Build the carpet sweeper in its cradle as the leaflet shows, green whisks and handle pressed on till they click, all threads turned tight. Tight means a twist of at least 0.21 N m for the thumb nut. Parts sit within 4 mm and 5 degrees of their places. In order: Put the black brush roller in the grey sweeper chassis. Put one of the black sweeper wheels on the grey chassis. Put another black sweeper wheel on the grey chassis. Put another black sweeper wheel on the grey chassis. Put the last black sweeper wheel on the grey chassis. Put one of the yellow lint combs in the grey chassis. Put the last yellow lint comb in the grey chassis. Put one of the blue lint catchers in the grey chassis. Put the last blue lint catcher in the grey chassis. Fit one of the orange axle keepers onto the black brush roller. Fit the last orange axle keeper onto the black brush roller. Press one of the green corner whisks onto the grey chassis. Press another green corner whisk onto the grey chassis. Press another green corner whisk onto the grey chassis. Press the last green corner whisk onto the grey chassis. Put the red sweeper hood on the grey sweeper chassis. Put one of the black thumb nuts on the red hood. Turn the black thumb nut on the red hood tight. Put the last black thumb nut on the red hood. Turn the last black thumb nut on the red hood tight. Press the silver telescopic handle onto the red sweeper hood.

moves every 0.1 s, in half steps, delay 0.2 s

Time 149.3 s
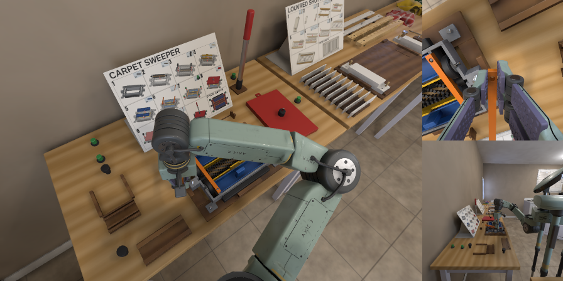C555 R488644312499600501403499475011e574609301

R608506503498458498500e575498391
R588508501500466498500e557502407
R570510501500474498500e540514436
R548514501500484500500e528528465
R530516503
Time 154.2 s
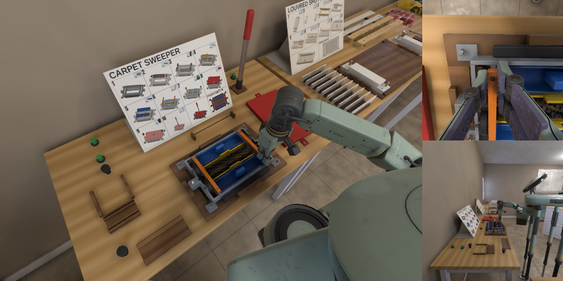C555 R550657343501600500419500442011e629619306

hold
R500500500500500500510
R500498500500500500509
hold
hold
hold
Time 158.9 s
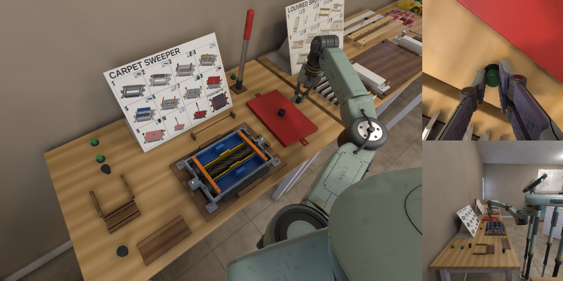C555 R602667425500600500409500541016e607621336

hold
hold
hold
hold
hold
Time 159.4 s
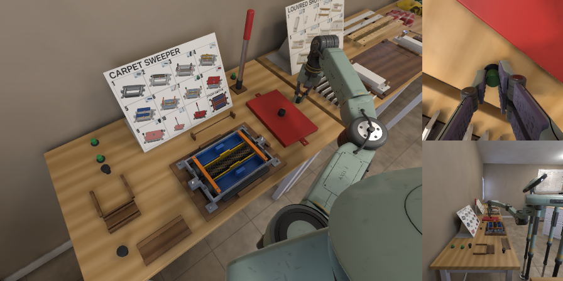C555 R602667425500600500409500541015e607621336

R498476498500502500500
R495452491500506500500
R485428468500520498500
R475422443500534498500
R462436418500544500500
R452458399500550502500
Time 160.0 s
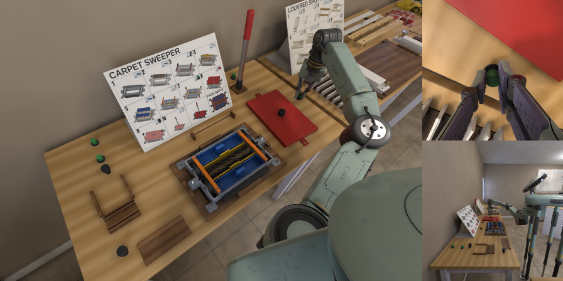C555 R600657421501600500413500550015e609614332

R447482388498552502500
R443492384498554504500e545470414
R445498386498552504500
R445500386498552502500
R443502382498552502500e533500433
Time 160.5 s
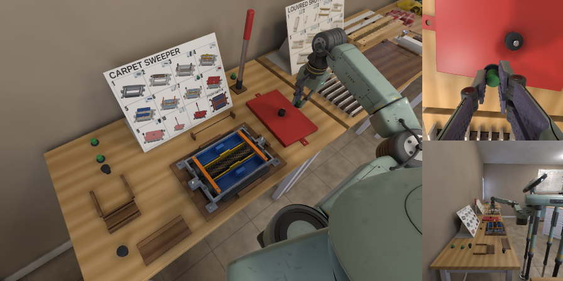C555 R587649395501600501443499582015e621605310

R445502384498552502500e528504438
R447502386498552504500e518492435
R445502386498552504500e518502443
R446506390498550502500e515506451
R453514403498544502500
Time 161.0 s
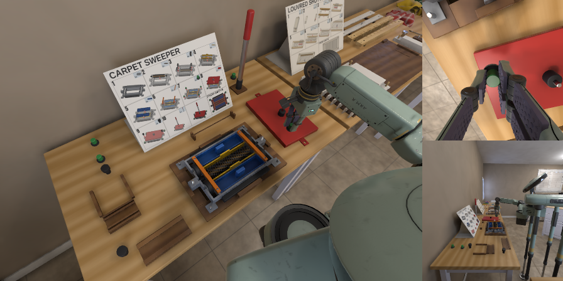C555 R573649365501600501486499599015e628603292

R462524420498534502500
R470532441498522502500
R485534468498510502500
R493532489498504502500
R498520498
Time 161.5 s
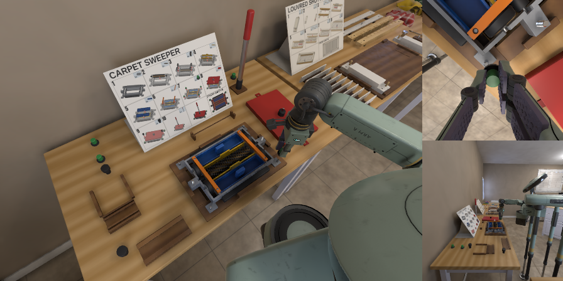C555 R563655344501600500516499599015e630603284

hold
hold
hold
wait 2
R500504502
R500508502
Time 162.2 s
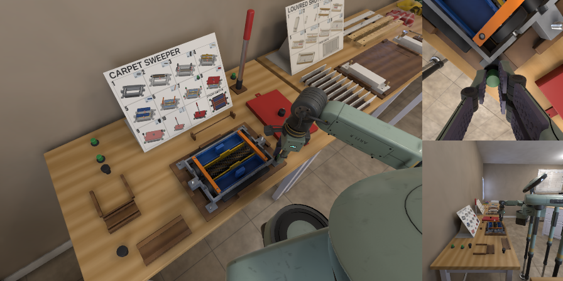C555 R563658344500600500517500599015e630604284

R500510500
R500510500
R500512500
R500512500
R500514500
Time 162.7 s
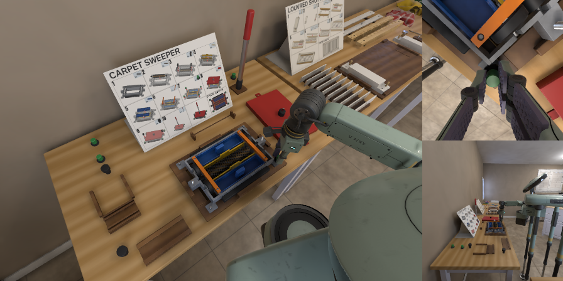C555 R563660344500600500517500599015e630605284

R500518500
R500520500
R500520500
R500524500
R500526500500500502500
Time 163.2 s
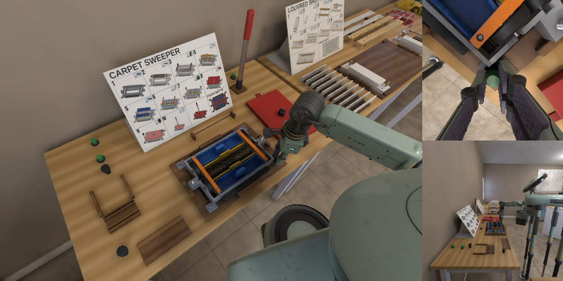C555 R563661344500600500517500599015e631605284

R500528500
hold
hold
R500510500
R500502500500500498510
R500500500
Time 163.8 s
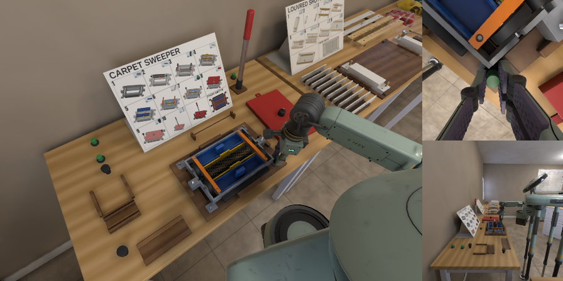C555 R563663344499600500517500599015e631607284

hold
hold
hold
hold
R500476500
R492452499
